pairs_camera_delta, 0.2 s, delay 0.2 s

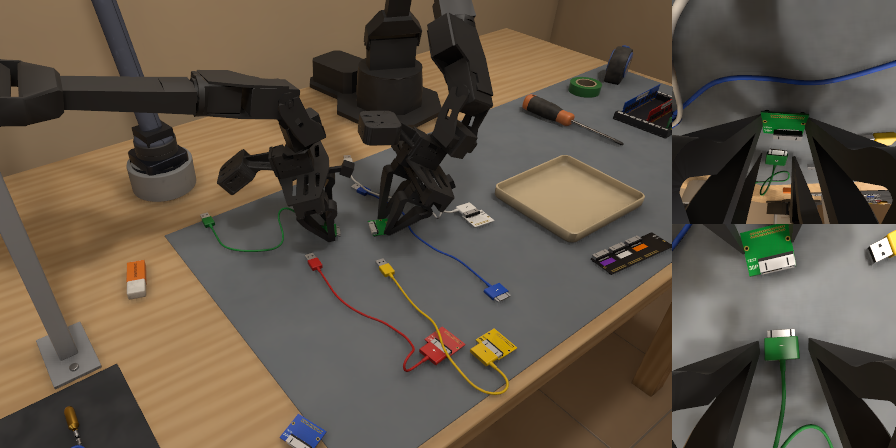R -13 3 795, 26 76 60, 4 62 -79, 39. L 71 -6 802, -49 75 45, 19 60 -78, 34. Camera 498, -1 -79 -61

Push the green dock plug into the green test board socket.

R: position x=+1 y=-3 z=+0 rotation rx=+0.5 ry=-0.8 rz=+0.8 grip=+1 | L: position x=+0 y=+0 z=+0 grip=-10
